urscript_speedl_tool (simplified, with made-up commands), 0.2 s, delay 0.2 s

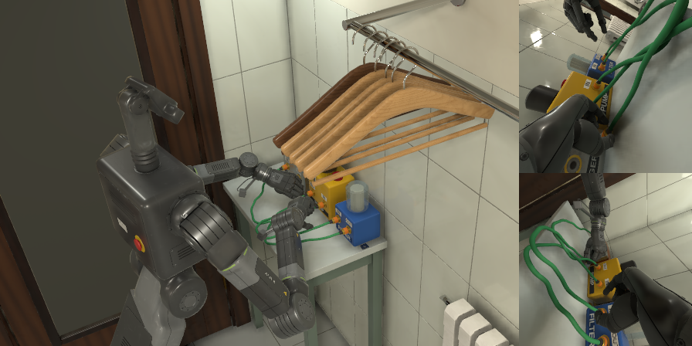R 26 1254 1559, 48 80 35, -15 -33 93, 19, tips 15 23 124, 15 71 125, 6 44 74, -10 40 66, -21 39 60. L 1 1343 1792, 57 81 14, -65 34 67, 9, tips 14 -30 124, 15 -65 125, 6 -44 74, -10 -40 66, -21 -39 59. Base. Camera 2163, -6 56 83, 99 10 0

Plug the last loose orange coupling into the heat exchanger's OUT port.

right: speedl(in_tool([0.000, 0.000, 0.000, 0.00, 0.00, 0.00]), a=5)
right: rq_move(203)
right: set_thumb([0.000, 0.000, 0.000])
right: set_index([0.000, 0.000, 0.000])
right: set_middle([0.000, 0.000, 0.000])
right: set_ring([0.000, 0.000, 0.000])
right: set_little([0.000, 0.000, 0.000])
left: speedl(in_tool([0.002, 0.001, 0.000, -0.19, -0.01, 0.11]), a=5)
left: rq_move(245)
left: set_thumb([-0.001, -0.027, -0.004])
left: set_index([0.001, 0.013, 0.005])
left: set_middle([0.000, 0.000, 0.000])
left: set_ring([0.000, 0.000, 0.000])
left: set_little([0.000, 0.000, 0.000])
set_base([0.000, 0.000, 0.00])
